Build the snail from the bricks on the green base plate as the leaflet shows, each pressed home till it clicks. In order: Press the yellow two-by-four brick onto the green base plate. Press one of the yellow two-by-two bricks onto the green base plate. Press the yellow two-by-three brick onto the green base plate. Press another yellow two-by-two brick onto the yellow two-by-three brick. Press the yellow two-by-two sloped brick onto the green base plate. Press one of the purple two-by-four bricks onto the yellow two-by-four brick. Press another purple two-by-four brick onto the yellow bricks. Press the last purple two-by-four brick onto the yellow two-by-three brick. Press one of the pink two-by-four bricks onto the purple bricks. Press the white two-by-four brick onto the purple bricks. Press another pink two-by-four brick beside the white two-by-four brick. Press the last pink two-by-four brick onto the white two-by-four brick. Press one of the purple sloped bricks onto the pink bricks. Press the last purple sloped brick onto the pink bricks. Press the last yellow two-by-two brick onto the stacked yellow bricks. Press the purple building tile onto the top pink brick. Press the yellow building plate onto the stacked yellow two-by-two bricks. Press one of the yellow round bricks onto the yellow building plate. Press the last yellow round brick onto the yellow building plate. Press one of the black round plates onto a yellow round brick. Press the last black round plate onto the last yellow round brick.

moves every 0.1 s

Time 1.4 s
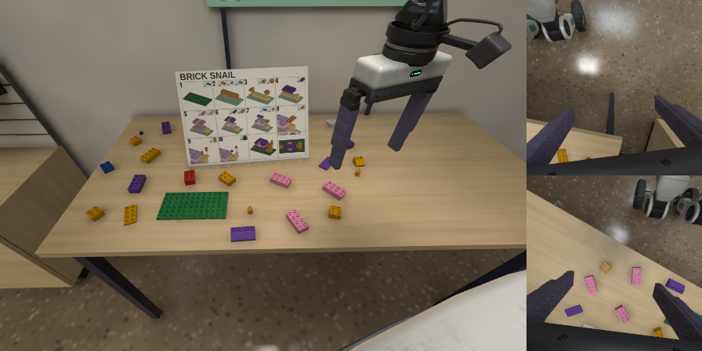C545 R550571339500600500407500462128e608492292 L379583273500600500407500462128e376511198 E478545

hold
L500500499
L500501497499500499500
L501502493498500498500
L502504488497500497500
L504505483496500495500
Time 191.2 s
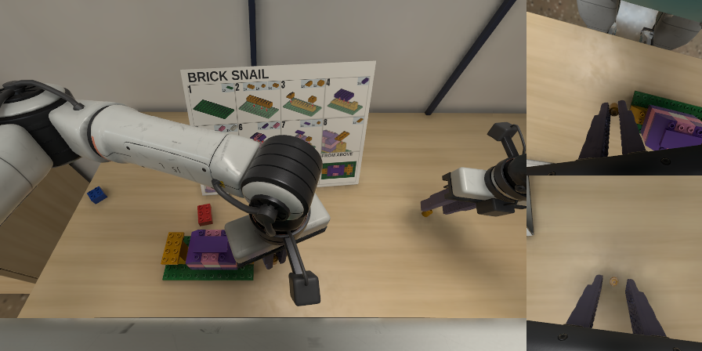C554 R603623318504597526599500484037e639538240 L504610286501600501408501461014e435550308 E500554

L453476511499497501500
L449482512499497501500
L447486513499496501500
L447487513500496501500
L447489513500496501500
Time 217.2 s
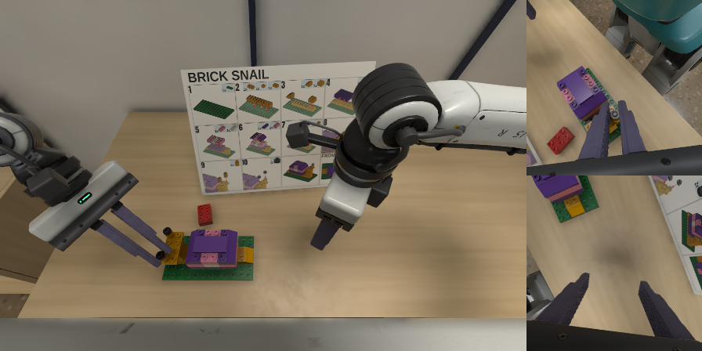C554 R532604299500600500550500587080e607543295 L457607285549582471450500413015e368546253 E500554

L499501501
L498501500
L499502499500500500500
L500504499
L501504500
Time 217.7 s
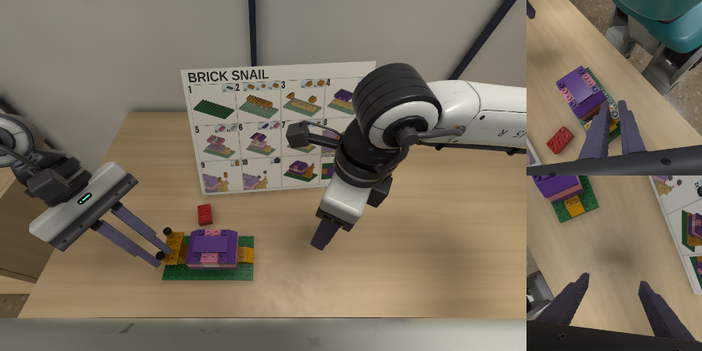C554 R532604299500600500550500587080e607543295 L456607285550582471450500413015e368547253 E500554

L501504500
hold
hold
L500501500
L500500500500500500510
L500500500500500500509
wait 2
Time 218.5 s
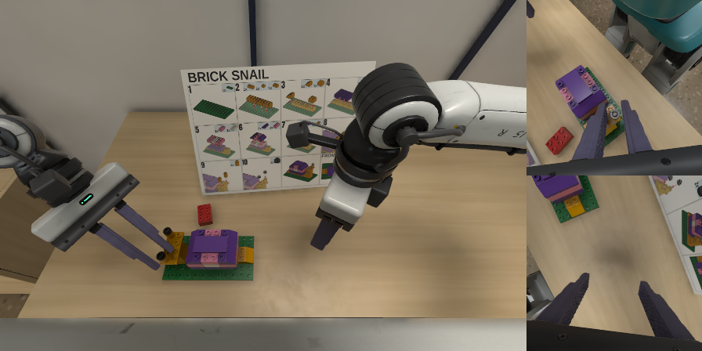C554 R532604299500600500550500587080e607543295 L456608285550582471450500413024e368547253 E500554

L500498500
L500489500
L498480501500499501500
L488480506503497505500
L477486510506495510540
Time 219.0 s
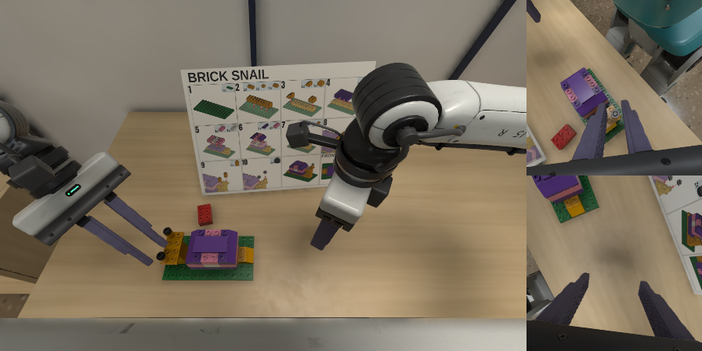C554 R532604299500600500550500587080e607543295 L454601286547584474452500412024e367544252 E500554

L471493513507494514540
L469498514507493515540
L468501514507493515540
L467502513506493515535
L467502514506493516500
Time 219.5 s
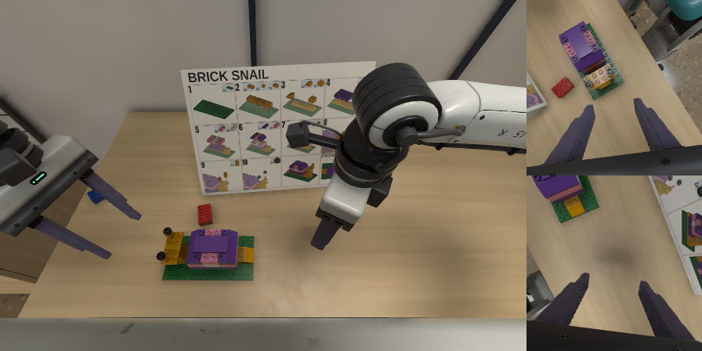C554 R532604299500600500550500587080e607543295 L437600293525596490464500407064e366540248 E500554

L468503513506494516500
L472504511505495514500
L476505509504495512500
L483507507502496508500
L490507504501498505500
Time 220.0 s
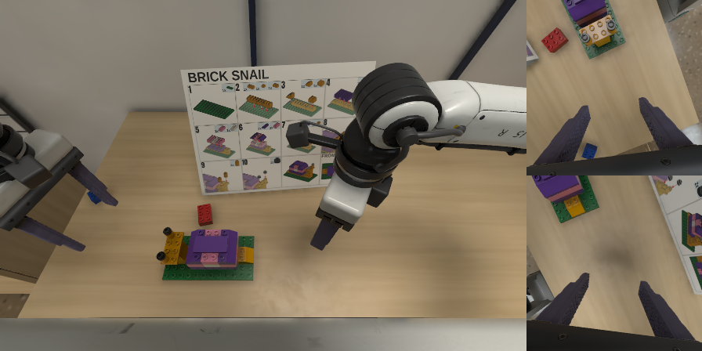C554 R532604299500600500550500587080e607543295 L423602299502600499473500404080e366540248 E500554

L495505501
L498502500
hold
hold
hold
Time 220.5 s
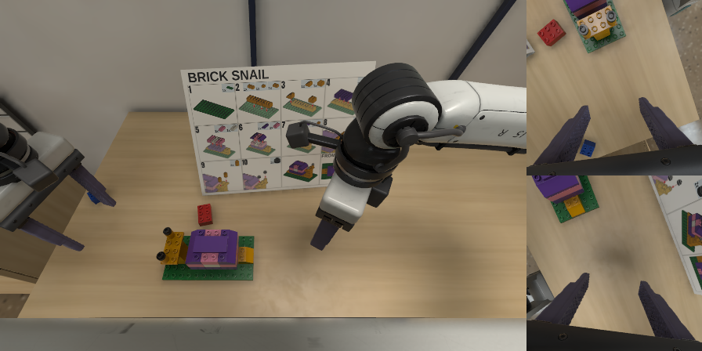C554 R532604299500600500550500587080e607543295 L422603299500600500474500404080e366541248 E500554

hold
hold
hold
hold
hold
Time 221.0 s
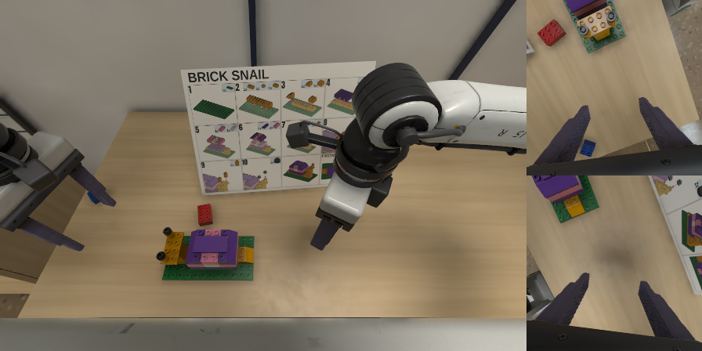C554 R532604299500600500550500587080e607543295 L422603299500600500474500404080e366541248 E500554

done
